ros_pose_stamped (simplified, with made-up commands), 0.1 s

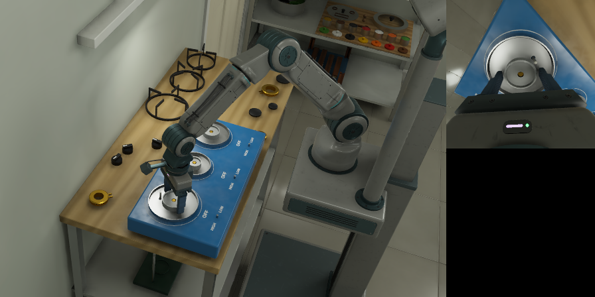R 469 391 91, 0 0 -100, 70 -71 0, 79. Base. Camera 143 1412 1246, 15 -74 -66, -95 -29 11
pose: {position: {x: 0.4689, y: 0.3912, z: 0.0907}, orientation: {x: -0.926, y: -0.378, z: -0.001, w: 0.000}}
gripper: {position: 0.0791}
base: {forward: 0.0000, left: 0.0000, turn_left: 0.000}

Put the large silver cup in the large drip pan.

pose: {position: {x: 0.4690, y: 0.3914, z: 0.0945}, orientation: {x: -0.926, y: -0.378, z: -0.001, w: 0.000}}
